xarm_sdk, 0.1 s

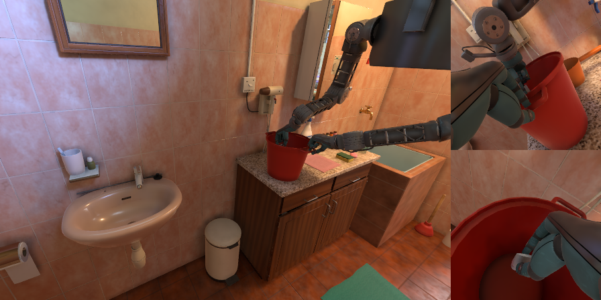R 390 -322 170, 15 19 -97, 8 -98 -18, 6, tips 15 32 125, 15 63 125, 6 45 64, -10 42 57. L 359 -146 213, -1 -46 -89, 3 89 -46, 0, tips 15 -37 124, 16 -57 126, 6 -45 66, -10 -42 59. Base. Camera 1222 420 624, -48 -77 -41, -86 51 4
right.set_servo_cartesian([389.8, -322.2, 170.2, -169.4, -9.5, 2.9])
right.set_gripper_position(55)
right.move_thumb(15.2, 32.5, 124.6)
right.move_index(15.2, 62.9, 125.3)
right.move_middle(6.5, 44.5, 64.2)
right.move_ring(-9.9, 42.4, 57.1)
left.set_servo_cartesian([358.6, -145.8, 213.2, -152.6, 0.5, 178.3])
left.set_gripper_position(0)
left.move_thumb(15.2, -36.6, 124.1)
left.move_index(15.8, -57.3, 125.9)
left.move_middle(6.3, -44.9, 66.0)
left.move_ring(-10.0, -41.5, 58.6)
base.move(0.0, 0.0, 0.0)

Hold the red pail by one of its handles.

right.set_servo_cartesian([391.9, -322.4, 120.2, -169.5, -9.7, 2.9])
right.set_gripper_position(0)
right.move_thumb(15.4, 38.8, 123.0)
right.move_index(16.1, 55.8, 123.4)
right.move_middle(6.4, 44.1, 63.5)
right.move_ring(-9.8, 42.3, 56.3)
left.set_servo_cartesian([358.4, -145.4, 213.0, -152.6, 0.4, 178.3])
left.move_thumb(15.1, -43.5, 122.3)
left.move_index(16.7, -49.0, 122.8)
left.move_middle(6.3, -44.8, 65.8)
left.move_ring(-10.0, -41.6, 58.5)
base.move(0.2, 0.0, 0.0)
